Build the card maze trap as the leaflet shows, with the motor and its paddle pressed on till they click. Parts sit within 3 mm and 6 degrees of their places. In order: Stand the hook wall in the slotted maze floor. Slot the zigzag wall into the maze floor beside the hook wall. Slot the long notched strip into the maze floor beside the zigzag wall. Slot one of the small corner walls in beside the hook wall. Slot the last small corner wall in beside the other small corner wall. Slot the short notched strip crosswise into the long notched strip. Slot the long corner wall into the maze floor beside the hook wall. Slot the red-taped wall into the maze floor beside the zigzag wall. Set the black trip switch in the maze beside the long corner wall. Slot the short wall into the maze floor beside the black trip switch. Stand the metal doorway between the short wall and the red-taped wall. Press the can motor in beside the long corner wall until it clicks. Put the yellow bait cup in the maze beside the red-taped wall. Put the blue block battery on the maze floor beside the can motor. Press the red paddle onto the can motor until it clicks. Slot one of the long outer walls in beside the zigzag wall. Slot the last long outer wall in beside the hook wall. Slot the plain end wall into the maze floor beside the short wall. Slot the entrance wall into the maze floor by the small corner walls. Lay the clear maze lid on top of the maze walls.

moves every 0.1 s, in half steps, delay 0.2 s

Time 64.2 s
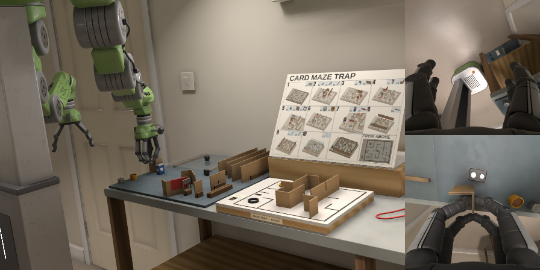C510 R437600692500600500445500416000t519495645i518508645m482505645r482496645e437521616 L360580708500600500597500524126t518574647i518426647m482426647r482574647e364535632

R501460498
R499430497
R505412491
R530418464498508499500
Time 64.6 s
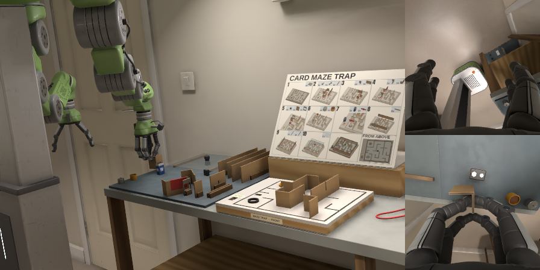C510 R437593692500600500445500416000t519495645i518508645m482505645r482496645e437520615 L360580708500600500597500524126t518574647i518426647m482426647r482574647e364535632

R560438431498514499500
R581468406497520501500
R591488398497524501500
R593500394497528501500
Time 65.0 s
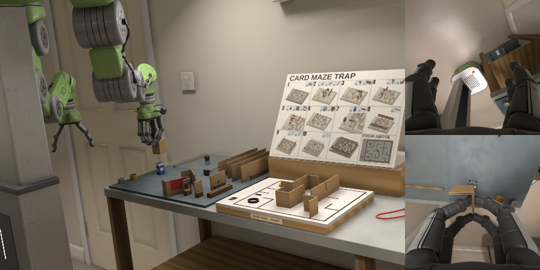C510 R450579678500600501436501423000t519495645i518508645m482505645r482496645e442523603 L360580708500600500597500524126t518574647i518426647m482426647r482574647e364535632

R593500394498532499500
R593500394497534498500
R593500394496536500500
R595502395497536501500
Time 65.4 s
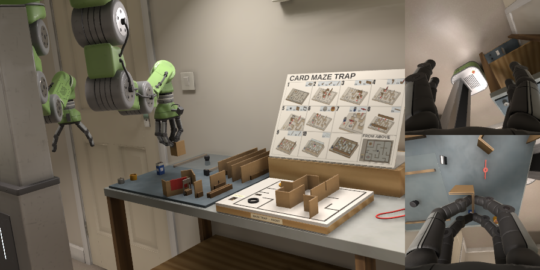C510 R469579656500600501420501439000t519495645i518508645m482505645r482496645e447530584 L360580708500600500597500524126t518574647i518426647m482426647r482574647e364535633

R595502395497538501500
R595500395496540500500
R595500395497542498500
R594500392498542499500
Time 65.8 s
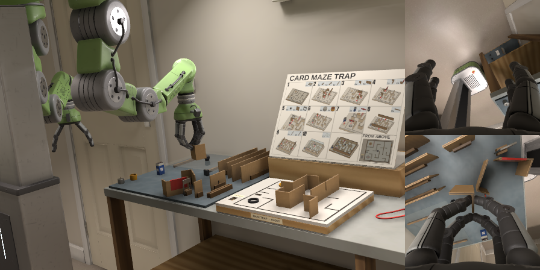C510 R486579638499600501408500460000t519495645i518508645m482505645r482496645e451533571 L360580708500600500597500524126t518574647i518426647m482426647r482574647e364535633

R594502392498542499500
R593500394498542499500
R593502394498542499500
R595500395498542499500
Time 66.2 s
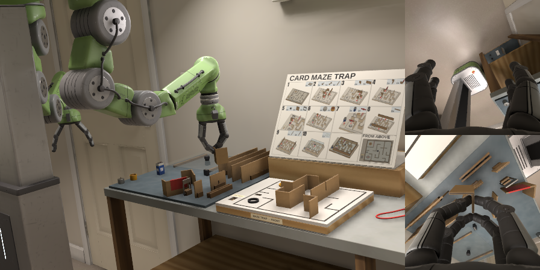C510 R506579616500600501401500489000t519495645i518508645m482505645r482496645e453534562 L360580708500600500597500524126t518574647i518426647m482426647r482574647e364535633

R595500395497542498500
R595500395497542498500
R593500394498540499500
R594500392498538499500
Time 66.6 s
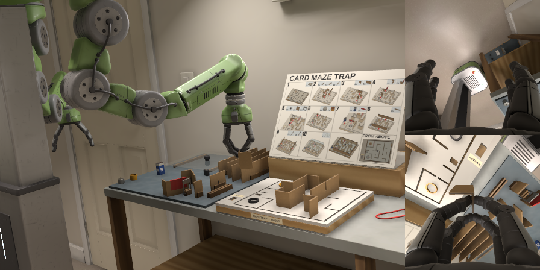C510 R528579592500600500403500523000t519495645i518508645m482505645r482496645e459534559 L360580708500600500597500524126t518574647i518426647m482426647r482574647e364535633

R594500392498538499500
R593500394498536499500t499527482
R593500394498534499500
R593498394498532499500
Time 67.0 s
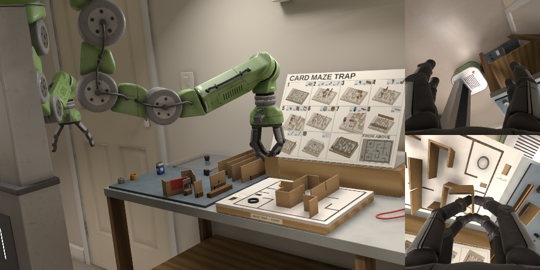C510 R545579573499600500411499545000t519495645i518508645m482505645r482496645e472532555 L360580708500600500597500524126t518574647i518426647m482426647r482574647e364535633

R593500394499528497500
R592506396499524497500
R586518402499522497500
R557542433498516496500
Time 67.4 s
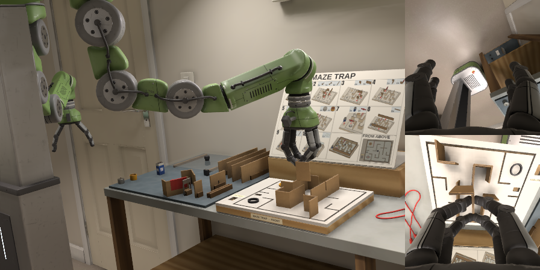C510 R564580552498600501421498562000t518495645i518508645m482505645r482496645e489528549 L360580708500600500597500524126t518574647i518426647m482426647r482574647e364535633

R525562468
R503560490
R498540499
R497522501
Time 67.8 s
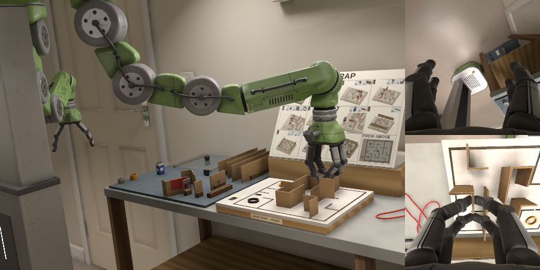C510 R572592543499600500426499567000t518495645i518508645m482505645r482496645e496528545 L360580708500600500597500524126t518574647i518426647m482426647r482574647e364535633

hold
hold
hold
hold
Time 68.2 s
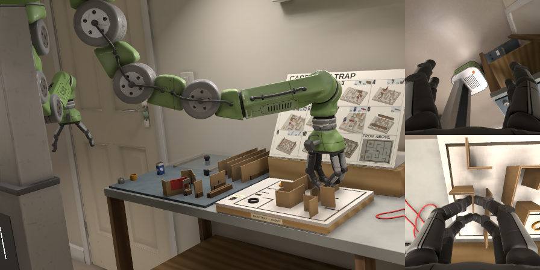C510 R572594543500600500426500567000t518495645i518508645m482505645r482496645e495530545 L360580708500600500597500524126t518574647i518426647m482426647r482574647e364535633

R496498500
R495498501
R495498501
hold
Ri500460469
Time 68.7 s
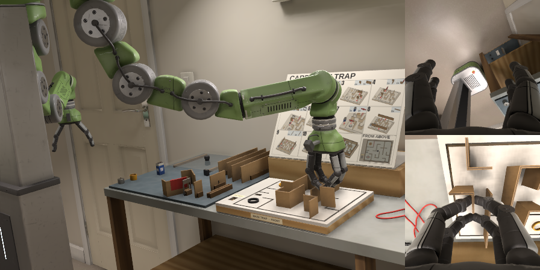C510 R572594543500600500426500567000t518495645i518508645m482505645r482496645e495530545 L360580708500600500597500524126t518574647i518426647m482426647r482574647e364535633

hold
hold
R503500499502500501500
R505502499
R508502498501500503500
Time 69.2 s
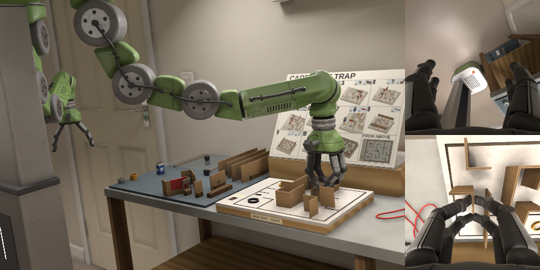C510 R572594543500600500426500567000t518495645i518508645m482505645r482496645e495530545 L360580708500600500597500524126t518574647i518426647m482426647r482574647e364535633

R511502497501500503500
hold
R501502498502500501500
R498504499
